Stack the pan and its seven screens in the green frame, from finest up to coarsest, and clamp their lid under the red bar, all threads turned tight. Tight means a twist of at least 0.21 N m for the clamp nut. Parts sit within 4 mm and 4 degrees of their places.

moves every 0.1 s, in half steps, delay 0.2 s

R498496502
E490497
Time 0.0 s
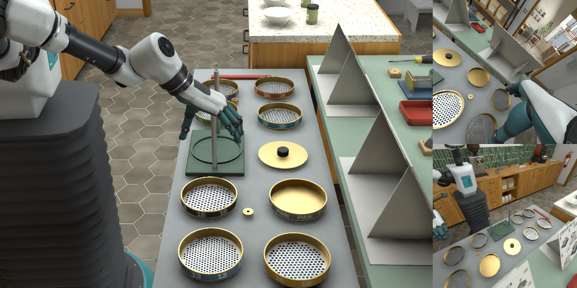C532 R491639487500600500600500504096t515488623i521606624m504606625r487607622l472604602e402553453

E465489
R499498504 E433478
E407470
E401468
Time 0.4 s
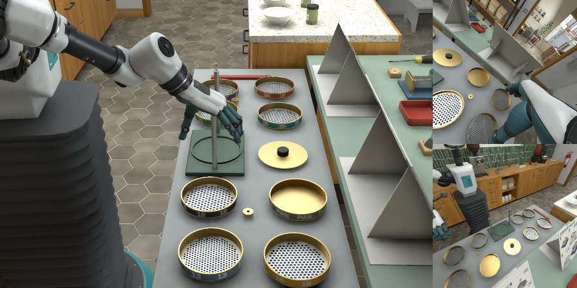C532 R491639487500600500600500504096t515488623i521606624m504606625r487607622l472604602e402554452

E417473
hold
hold
hold
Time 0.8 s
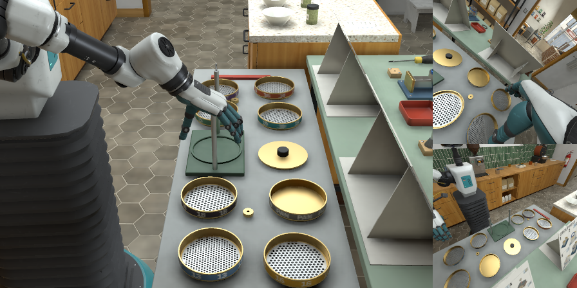C532 R491639487500600500600500504096t515488623i521606624m504606625r487607622l472604602e402553453

hold
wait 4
Rr500497501
Ri501500500m501500500r500476499l501488505
Ri502500500m502500500r501442481l504457504
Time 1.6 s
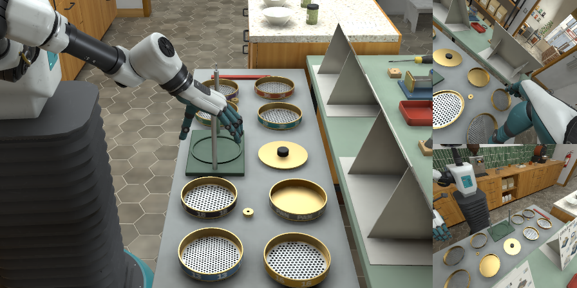C532 R491639487500600500600500504096t515488623i521606624m504606625r487607622l472604602e402553453

Ri502500500r502441455l507438480
Rr502463451l505451456
Rr502490468l503479457
Rr501499489l500499476
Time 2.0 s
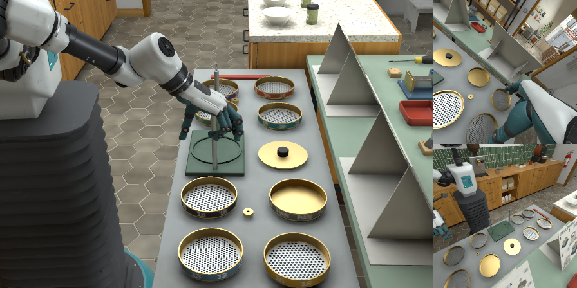C532 R491639487500600500600500504096t515488623i523605624m506606625r489543590l477547595e402553453

Rl500501493
R499492503t500508501i500489501m500492500r500501496l501501497
R499482503t500512501i500485501m500488500
R499476503t500513501i501487500m500488500
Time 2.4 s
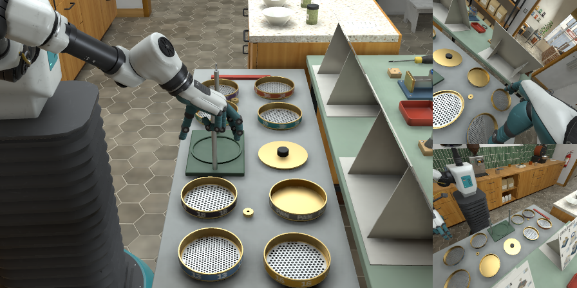C532 R491639487500600500600500504096t515488623i523605624m506606625r490540570l478539561e402553453

R499480503t500512500i501489500m500488500r500500499
Rt500513500i500488500m500488500
Rt500512500i500488500m501488500
Rt500512500i500488500m501488500
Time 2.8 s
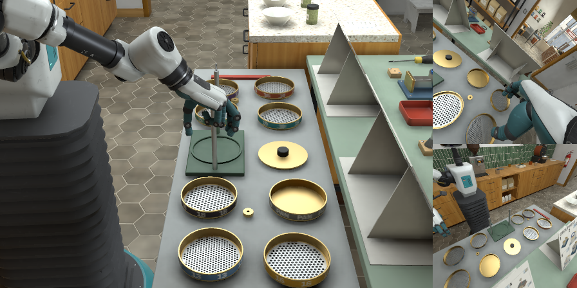C532 R491636487500600500600500504069t515504624i524586625m506590625r490540567l479539559e401551454

Rt500511500i500488500m500488500
Rt500510500i500489500m500488500
R497496505t500509500i500495500m500489500
R497494505t500508500i500496500m500495500
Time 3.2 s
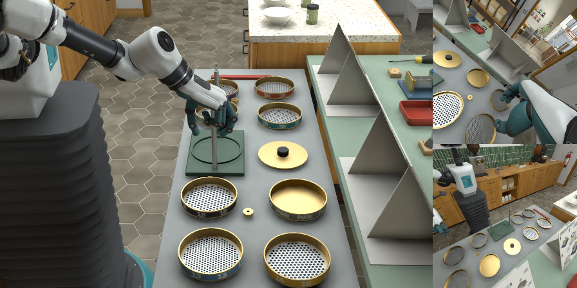C532 R492636487500600500600500504038t515519624i524571626m506574625r490540567l479539559e401551454

R497494505t500503500i500498500m500497500
Ri500499500
Rt500505499i499497499m500496499r500500498l500500499
Rt500502500i499500500m500499500r500500499l500499500
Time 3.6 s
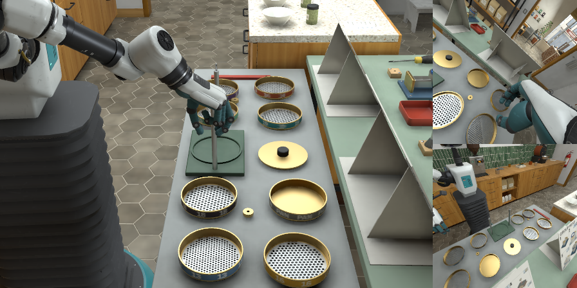C532 R491636487500600500600500504024t515527625i524565625m506566626r490540567l479539559e401551454

Ri500501500l500500501
Ri501501500r500500501l500500501 B502503506
B507511521
B512522539
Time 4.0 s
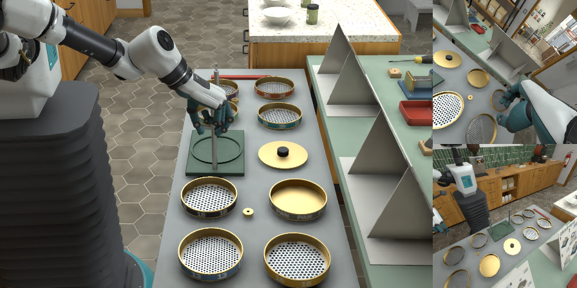C532 R491636487500600500600500504021t515529624i523565625m506565625r490540566l479539560e401551454

B516529553
B518532558
B517529553
B512522539
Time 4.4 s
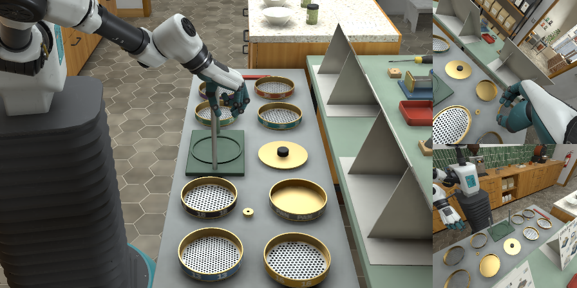C532 R503636512500600500599500516022t515529625i524565625m506565625r490540566l479539560e415550467

B505510519
hold
hold
hold
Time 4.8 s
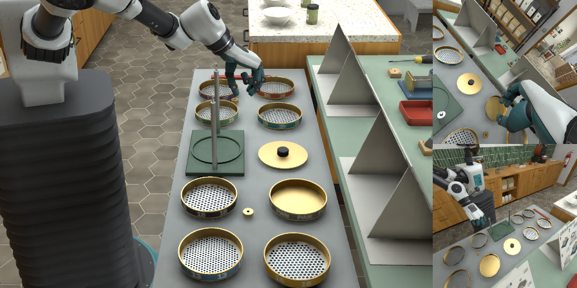C532 R512636534500600500597501525022t515529625i524565625m506565625r490540566l479539560e430552480

hold
hold
hold
hold
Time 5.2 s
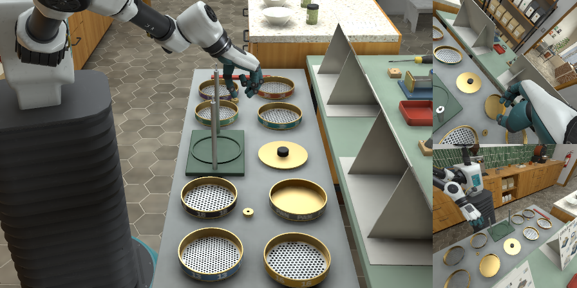C532 R511636531500600500597500525022t515529625i524565625m506565625r490540566l479539560e430551481

hold
hold
hold
R517512472503500490500
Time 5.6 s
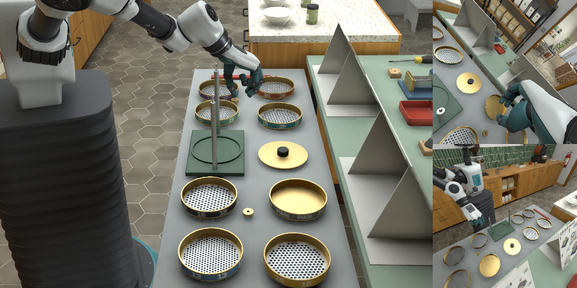C532 R511636532500600500597500525022t515529625i524565625m506565625r490540566l479539560e430551481

R536526442504500480500
R550540415507500473500
R555542406507500471500
R551542411507500471500
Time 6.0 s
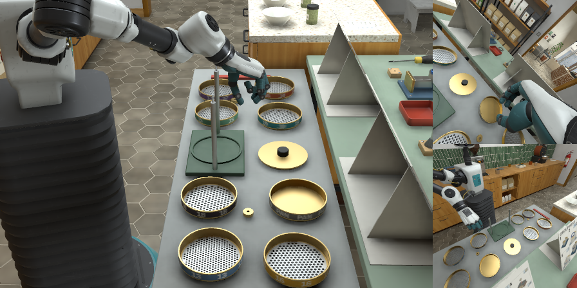C532 R516639525508600502597492525022t515529625i524565625m506565625r490540566l479539560e429562472

R546538421505500471500
R531526449504500480500
R516512476
R504500496
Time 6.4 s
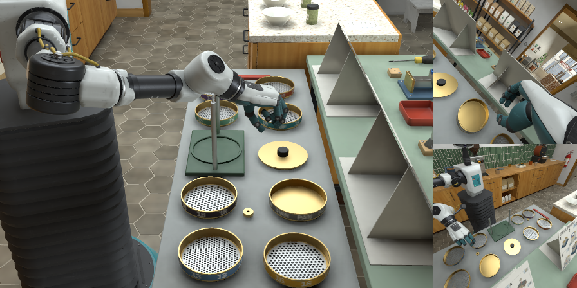C532 R527647507526596507593473524022t515529625i524565625m506565625r490540566l479539560e423592458

hold
hold
B500501500
B498509500
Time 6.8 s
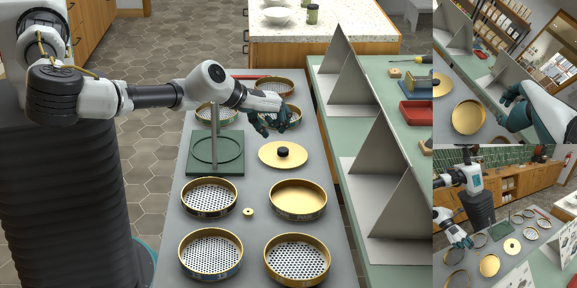C532 R528648506528596508593471524022t515529625i524565625m506565625r490540566l479539560e422597457

B494521500
B490534500
B487545500
B485550500
